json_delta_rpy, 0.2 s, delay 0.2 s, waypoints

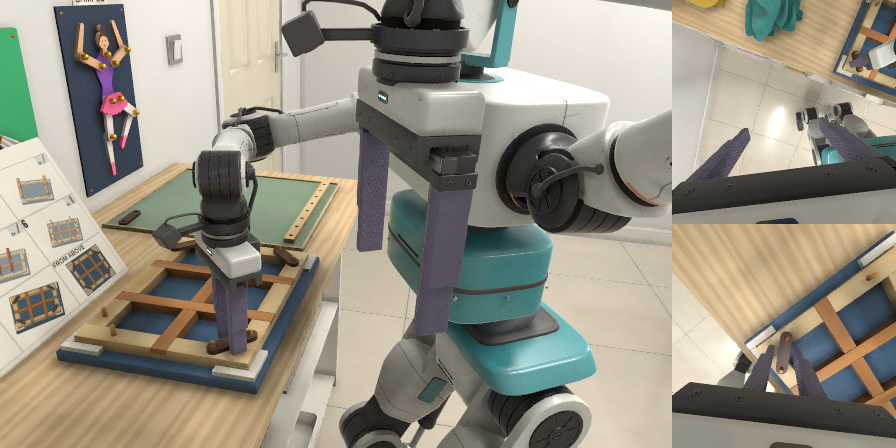R 425 26 52, 0 0 -100, 31 -95 0, 36. L 300 322 313, 0 0 -100, 0 -100 0, 128. Base. Camera 467 687 537, -26 -87 -41, -96 28 3

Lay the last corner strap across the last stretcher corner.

{"right": {"position": {"x": 0.1, "y": -8.6, "z": 24.0}, "rotation": {"roll": 0.0, "pitch": 0.0, "yaw": -0.8}}}
